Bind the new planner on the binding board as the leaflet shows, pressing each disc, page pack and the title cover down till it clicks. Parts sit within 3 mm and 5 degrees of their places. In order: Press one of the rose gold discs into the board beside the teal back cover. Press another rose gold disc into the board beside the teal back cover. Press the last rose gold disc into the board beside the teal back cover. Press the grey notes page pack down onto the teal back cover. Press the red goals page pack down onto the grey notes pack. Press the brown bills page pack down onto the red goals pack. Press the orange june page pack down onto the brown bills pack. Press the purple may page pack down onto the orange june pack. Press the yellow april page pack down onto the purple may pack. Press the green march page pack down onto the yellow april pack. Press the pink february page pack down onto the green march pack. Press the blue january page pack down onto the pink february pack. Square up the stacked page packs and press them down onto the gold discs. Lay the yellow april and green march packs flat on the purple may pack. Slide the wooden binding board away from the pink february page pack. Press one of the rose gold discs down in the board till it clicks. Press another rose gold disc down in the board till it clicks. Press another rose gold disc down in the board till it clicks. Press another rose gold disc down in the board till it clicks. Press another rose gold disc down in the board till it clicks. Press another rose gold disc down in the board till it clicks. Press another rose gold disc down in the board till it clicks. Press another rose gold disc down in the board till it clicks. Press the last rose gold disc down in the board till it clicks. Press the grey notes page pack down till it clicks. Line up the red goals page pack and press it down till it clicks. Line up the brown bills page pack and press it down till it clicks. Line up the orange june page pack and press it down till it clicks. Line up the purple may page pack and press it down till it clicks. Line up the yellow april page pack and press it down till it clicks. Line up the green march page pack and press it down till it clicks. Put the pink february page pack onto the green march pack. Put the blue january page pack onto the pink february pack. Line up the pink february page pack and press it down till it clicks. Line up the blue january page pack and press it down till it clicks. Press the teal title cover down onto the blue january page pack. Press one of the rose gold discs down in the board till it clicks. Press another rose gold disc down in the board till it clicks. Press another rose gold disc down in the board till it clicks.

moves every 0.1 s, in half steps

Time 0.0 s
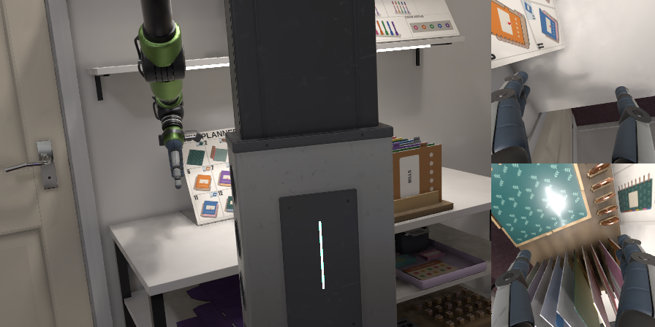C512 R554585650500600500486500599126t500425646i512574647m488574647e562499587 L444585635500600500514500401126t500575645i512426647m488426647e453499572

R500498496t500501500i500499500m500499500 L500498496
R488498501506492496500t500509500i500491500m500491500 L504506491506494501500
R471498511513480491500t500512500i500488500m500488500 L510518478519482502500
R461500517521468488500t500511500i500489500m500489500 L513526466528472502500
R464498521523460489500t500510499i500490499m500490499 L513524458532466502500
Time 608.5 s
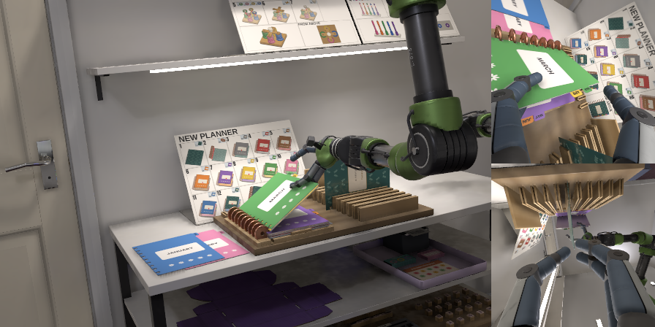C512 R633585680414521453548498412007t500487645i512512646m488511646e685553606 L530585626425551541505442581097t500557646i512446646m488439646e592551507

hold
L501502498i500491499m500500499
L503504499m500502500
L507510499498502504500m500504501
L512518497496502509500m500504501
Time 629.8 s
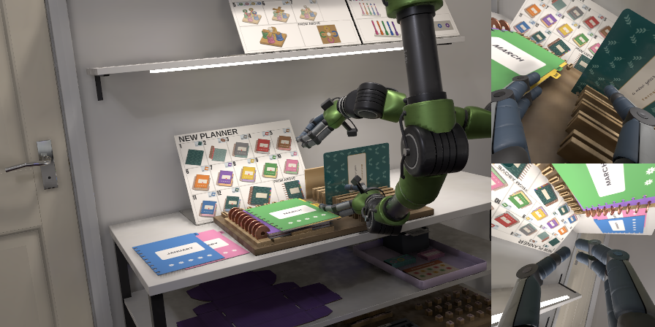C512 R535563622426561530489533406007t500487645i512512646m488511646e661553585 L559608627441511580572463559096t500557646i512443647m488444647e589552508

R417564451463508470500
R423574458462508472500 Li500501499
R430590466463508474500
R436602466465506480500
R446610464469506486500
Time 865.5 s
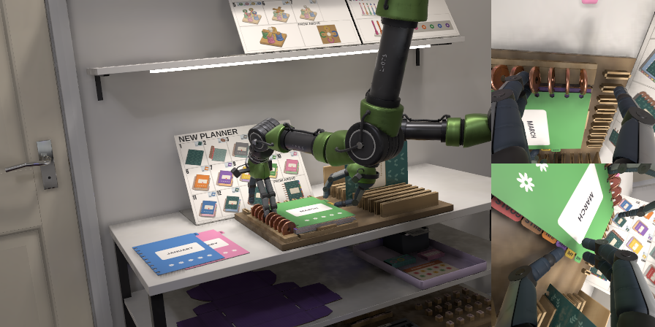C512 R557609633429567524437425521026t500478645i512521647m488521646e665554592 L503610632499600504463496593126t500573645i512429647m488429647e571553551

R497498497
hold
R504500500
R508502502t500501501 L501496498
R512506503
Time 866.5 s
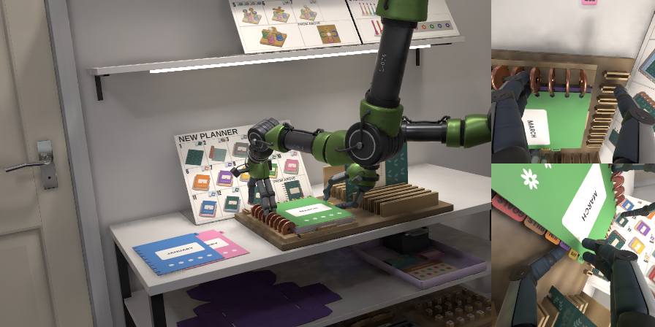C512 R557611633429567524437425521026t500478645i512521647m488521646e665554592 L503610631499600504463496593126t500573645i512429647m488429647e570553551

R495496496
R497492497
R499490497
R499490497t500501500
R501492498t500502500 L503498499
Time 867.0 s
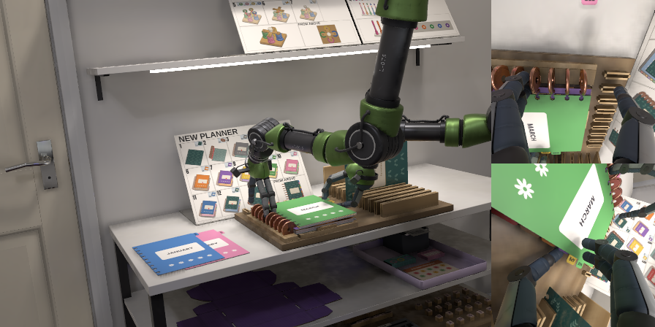C512 R556610633429567524437425521028t500476645i512521647m488521646e665553592 L503610631499600504463496593126t500573645i512429647m488429647e570553551

hold
hold
Rt500502500
Rt500502500
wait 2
R501500498t500502499
R503504499
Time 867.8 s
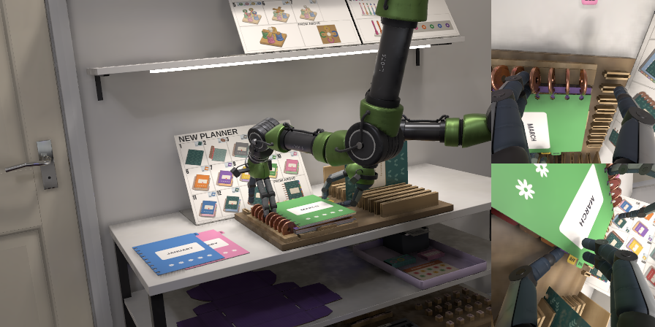C512 R556610633429567524437425521027t500478646i512521647m488521646e665553592 L503610631499600504463496593126t500573645i512429647m488429647e571553551

R503506499t500502499
R504506500
R506504501
R510502502
R514500504
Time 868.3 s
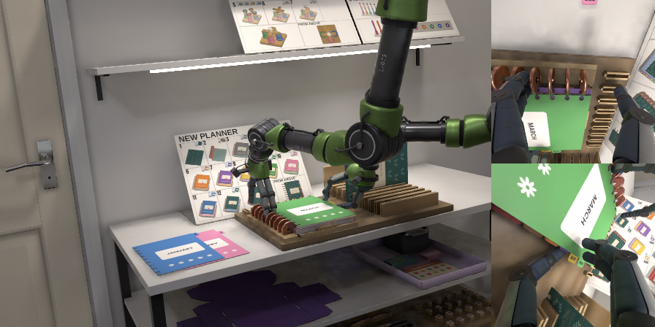C512 R557611633429567524437425521026t500478645i512521647m488521646e665554592 L503610631499600504463496593126t500573645i512429647m488429647e570553551

R514498504
R512498503t500500501
Rt500499500
Rt500499500
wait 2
R510496502
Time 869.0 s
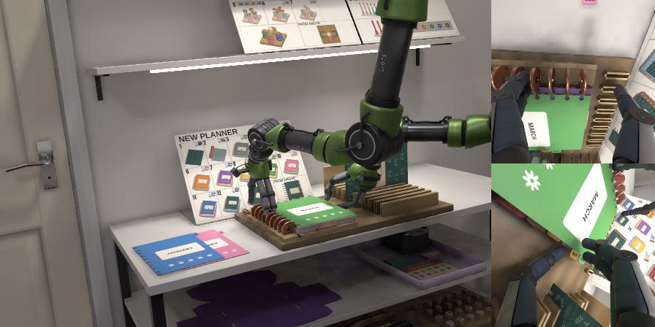C512 R558611634429567524437425521026t500478645i512521647m488521646e666554591 L503610631499600504463496593126t500573645i512429647m488429647e570553551

R517492506
R519480507
R514466504
R496460494
R479464484
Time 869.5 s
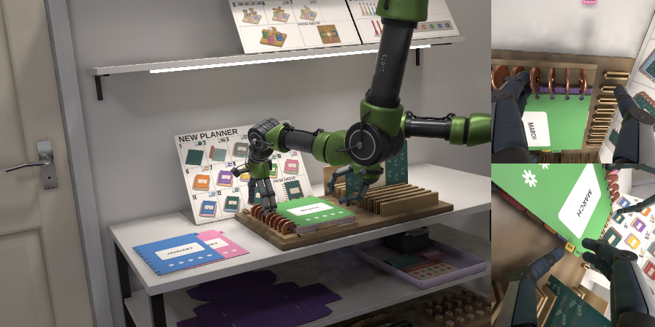C512 R560606634429567524437425521026t500478645i512521647m488521646e668554591 L503610631499600504463496593126t500573645i512429647m488429647e570553551

R460476468
R450488461
R456500467
R471508478
R489512491 L503500499
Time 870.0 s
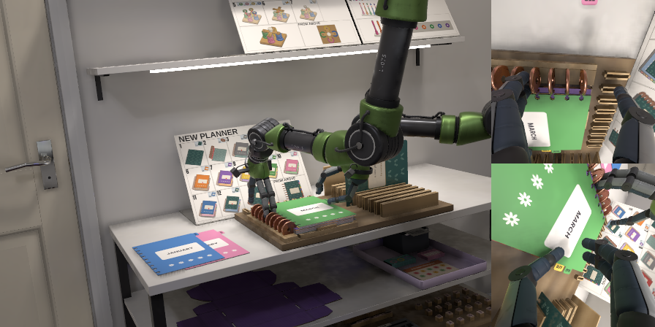C512 R551605628429567524437426521026t500478645i512521647m488521646e662553592 L503610631499600504463496593126t500573645i512429647m488429647e570553551

R500512496 L503504499
R503510499 L503508499
R503510499 L503508499502500501500
R503512499 L503510497504500502500
R503512499501500503500 L503514497
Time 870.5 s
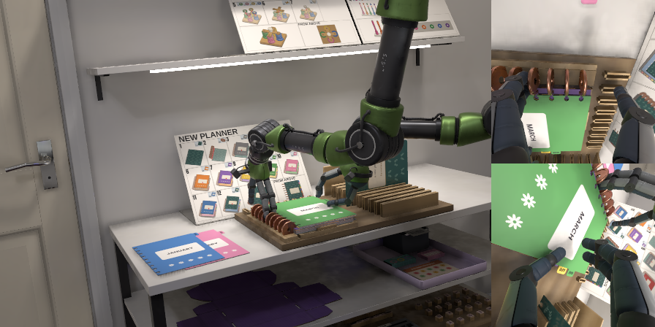C512 R551607628429567524437425521023t500481644i512521647m488521646e662553592 L503611632498600504463495593126t500573645i512429647m488427646e570553551

R503514499t500497501
R503514499t500495502
Rt500493502
Rt500491503 Lm500502501
Rt500489503
Rt500488504 Lm500503501
Rt500487504
Rt500486504
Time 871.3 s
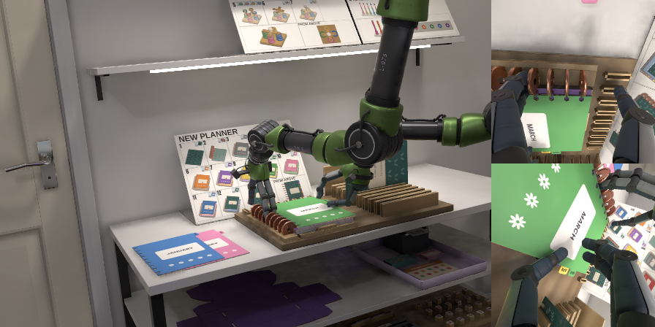C512 R552608628428566524438424520021t500483644i512521647m488521646e662553591 L503611632499600503463497593126t500573645i512429647m488428646e570553551

Rt500485504 Lm500503501
Rt500484504
Rt500483504
Rt500482504 Lm500504502
R500504500t500482504 L503506497
R500500500t500481504 L503502497504500502500
R500496500499500497500t500481504 L503500497502500501500
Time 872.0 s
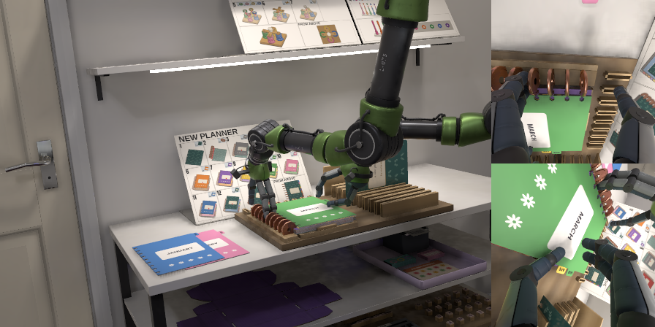C512 R551607628428566524438424520026t500478646i512521647m488521646e662553591 L503611631499600503463497593126t500573645i512429647m488428647e570553551

R501496498t500482503 L503496499
R503492499 L503492499
R507488499 L503490499502500501500m500503501
R518484499t500489501 L503490499
R527482504t500493500 Lm500499499
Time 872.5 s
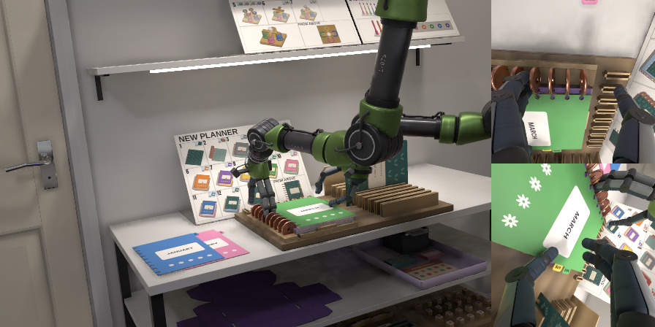C512 R552604628429566524437425521037t500467648i512521647m488521646e662553591 L503610631499600503463497593126t500573645i512429647m488431648e570553551

R535486514t500497500 Lm500498499
R538492526t500503499
R540506534t500511498
R538518533t500512498 Lm500499500
R528532521
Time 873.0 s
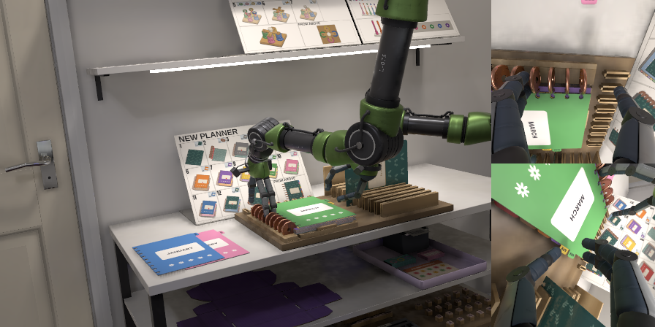C512 R559604634429566524437425521029t500475646i512521647m488521646e667554591 L503610632499600504463496593126t500573645i512429647m488429647e570553551

R516542509
R501538498
R490528493500500500500
R484514491
R484508491
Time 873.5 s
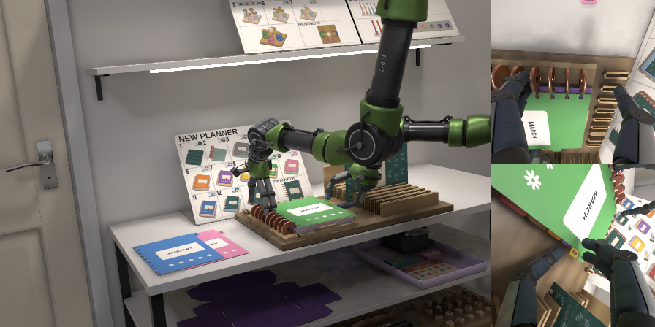C512 R559611634429567524437425521027t500477646i512521647m488521646e667554591 L503610632499600504463496593126t500573645i512429647m488429647e570553551

R488500492
R489498495
R493496497
R495496496
R497496497t500501500
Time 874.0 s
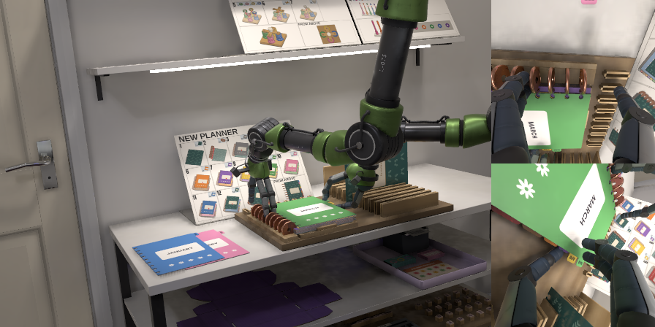C512 R556611633429567524437426521028t500476646i512521647m488521646e665554592 L503610632499600504463496593126t500573645i512429647m488429647e570553551

R497494497
R499492497
R499490497t500503499
hold
Rt500505499
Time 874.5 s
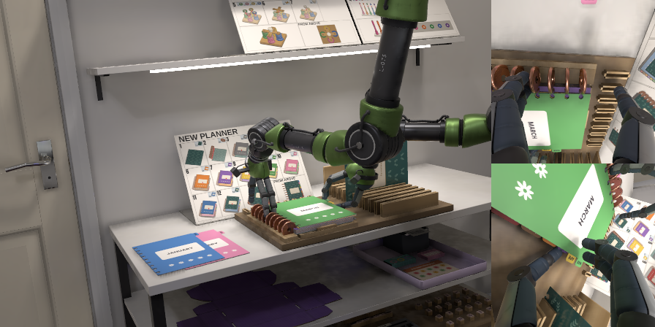C512 R556610633429567524436426521029t500475646i512521647m488521646e665553592 L503610632499600504463496593126t500573645i512429647m488429647e570553551

hold
Rt500506498
Rt500506498
Rt500507498
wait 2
R501500498t500506499
R503504499 L501496498
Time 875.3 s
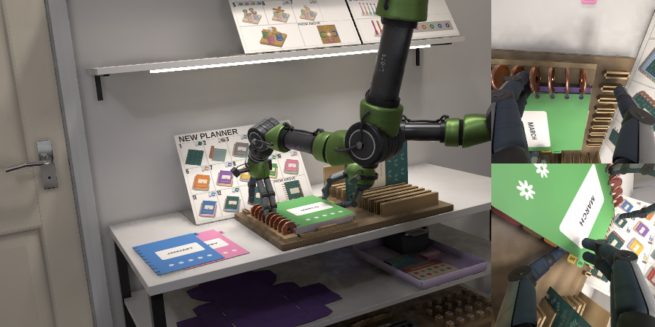C512 R556610633429567524436426521027t500477645i512521647m488521646e665553592 L503610632499600504463496593126t500573645i512429647m488429647e570553551

R506504501t500506499
R511502505
R517498510500506500500 L503498499
R521494516500512500500
R518492524500518500500t500501499
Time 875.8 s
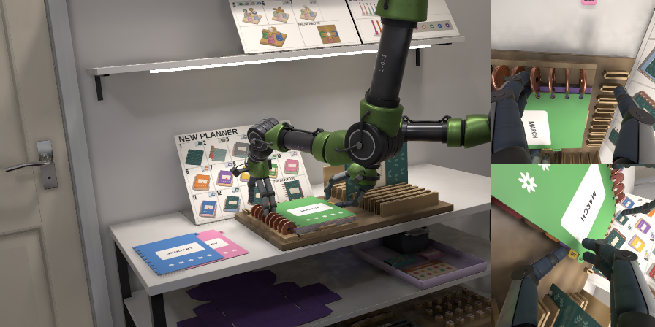C512 R558611634430567525437426522022t500482645i512521647m488521646e666554591 L503609631499600504463496593126t500573645i512429647m488429647e570553551

R510490531500520500500t500497500
R498488534500520500500t500495501
R490488531500518500500
R485492522500514500500
R489496510
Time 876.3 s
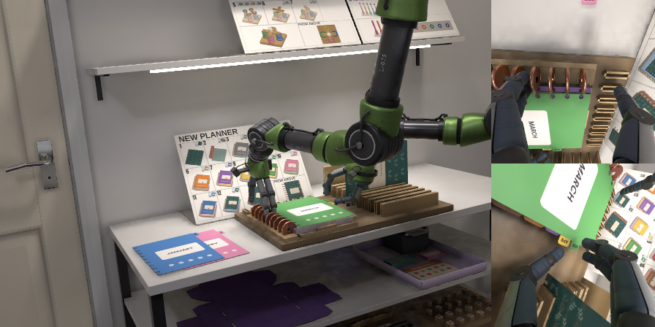C512 R558609641434567534441426531026t500478645i512521647m488521646e664553593 L503609632499600504463496593126t500573645i512429647m488429647e570553551

R490498502
R493498497
R494498495
R494498495
R494498495
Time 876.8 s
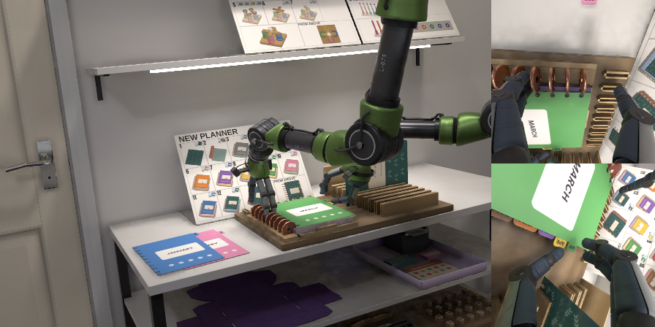C512 R556609641435567535441426532026t500478645i512521647m488521646e662553594 L503609631499600504463496593126t500573645i512429647m488429647e570553551

R494500495
R494498495
R494498495
R493498497
R495498497
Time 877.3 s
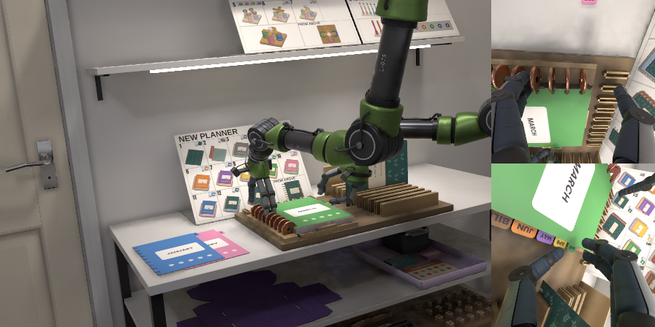C512 R554609640435567535441426532026t500478645i512521647m488521646e660552594 L503609631499600504463496593126t500573645i512429647m488429647e570553551

R496498498
hold
hold
R501500498 L499496497
L495494496
L490496493
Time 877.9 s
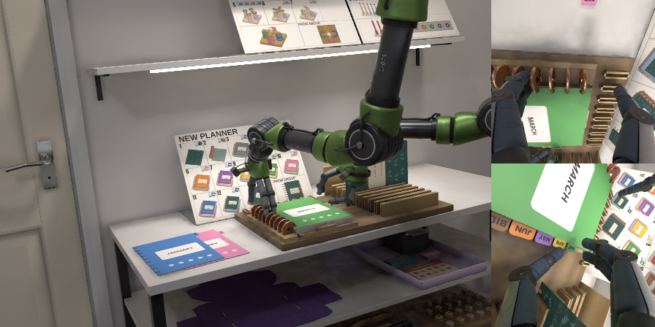C512 R554609640435567535441426531027t500477645i512521647m488521646e660552594 L503609631499600504463496593126t500573645i512429647m488429647e570553551

L488498492
L492504494
L495506497
Rt500501500 L502506501
L506502501
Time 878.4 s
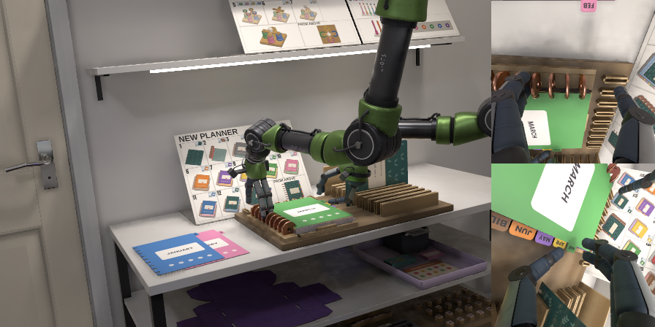C512 R554609640435567535441426531027t500477645i512521647m488521646e660552594 L501610631499600504463496593126t500573645i512429647m488429647e569553551

L512500503
L512498503
L514498504
L512498503
L510498502
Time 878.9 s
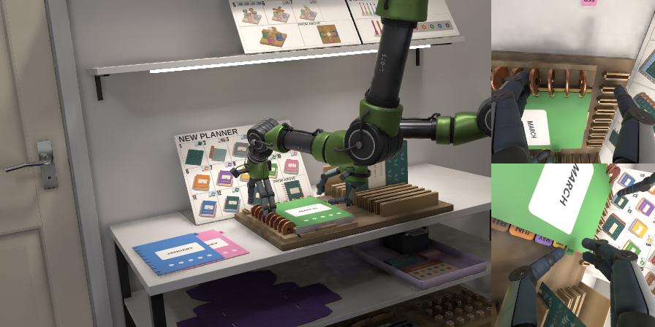C512 R554609640435567535441426531026t500478645i512521647m488521646e660552594 L503610631499600504463496593126t500573645i512429647m488428647e570553551

L506498501
hold
hold
hold
R504500500 L501494498
R508502502 L499492497
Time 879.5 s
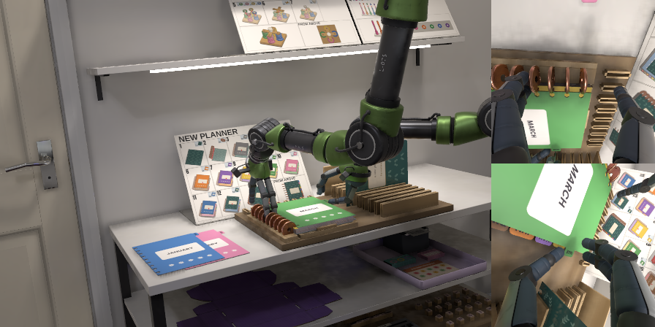C512 R554609640435567535441426531026t500478645i512521647m488521646e660552594 L504610632499600504463496593126t500573645i512429647m488429647e571553551

R510508502 L499492497
R510512502
R504514500t500499500
R499510497
R492504494
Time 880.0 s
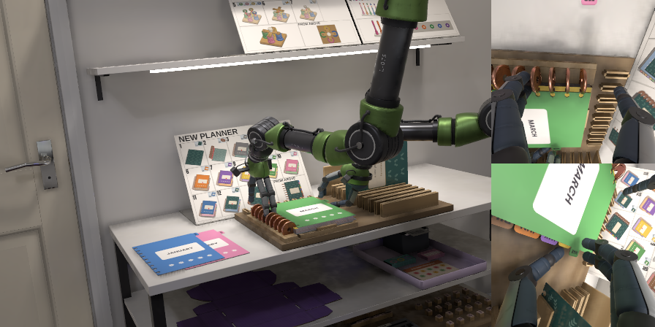C512 R554611640435567535441426532027t500478645i512521647m488521646e661552594 L503609631499600504463496593126t500573645i512429647m488429647e570553551

R488500492
R490498493
hold
R497496497
R497492497t500501500
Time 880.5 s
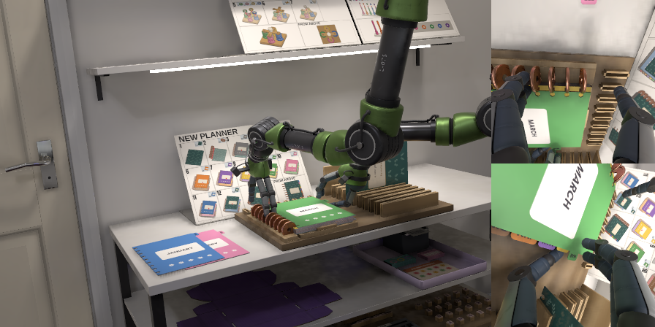C512 R553611640435567536441426532027t500477645i512521647m488521646e659552594 L503609632499600504463496593126t500573645i512429647m488429647e570553551

R497490497
R499490497
Rt500503500
R501494498
hold
Rt500502499
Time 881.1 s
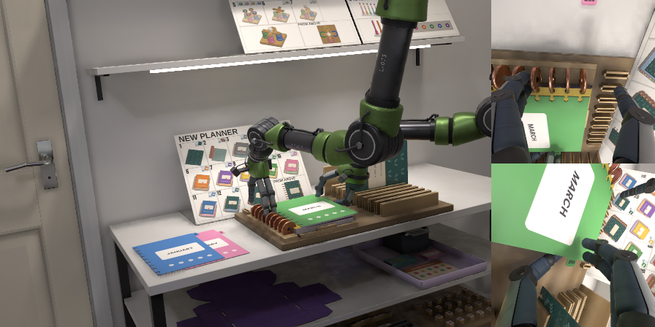C512 R553610640435567535441426531027t500477646i512521647m488521646e659552594 L503609631499600504463496593126t500573645i512429647m488429647e570553551

hold
hold
hold
R503500499
R503502499
R503506499t500499500
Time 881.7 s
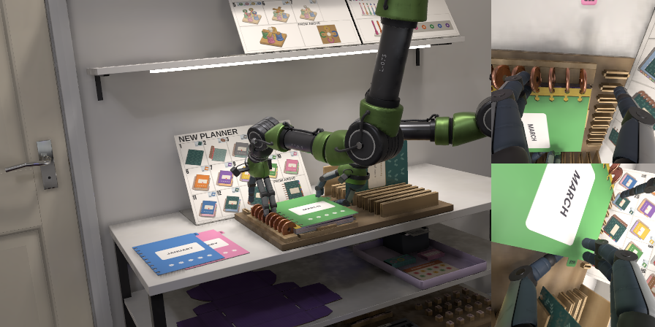C512 R553610640435567535441426532026t500478645i512521647m488521646e659552594 L503609631499600504463496593126t500573645i512429647m488429647e570553551

R503506499
R508506502
R513502501
R521500503
R522498499
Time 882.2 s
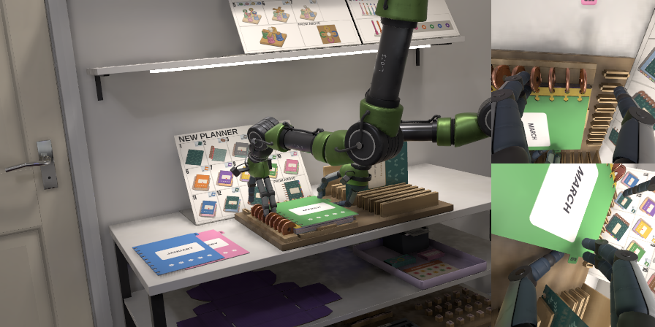C512 R555611640435567535441426532026t500478645i512521647m488521646e660552594 L503609631499600504463496593126t500573645i512429647m488429647e570553551

R518496499
R510496498
hold
hold
hold
R512498499 L504498500
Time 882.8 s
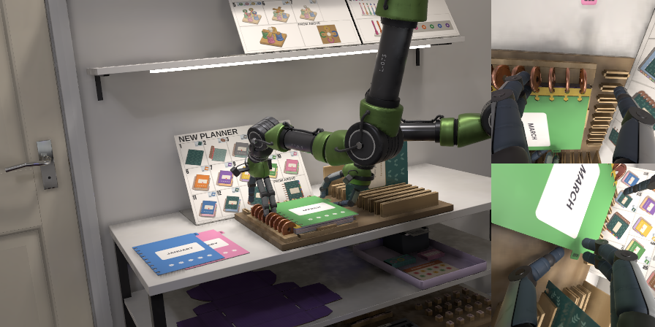C512 R556611640435567535441426532026t500478645i512521647m488521646e662553593 L503609631499600504463496593126t500573645i512429647m488429647e570553551

R518496499 L506498501
R522488499 L508498502
R521476498
R512464497
R502460492
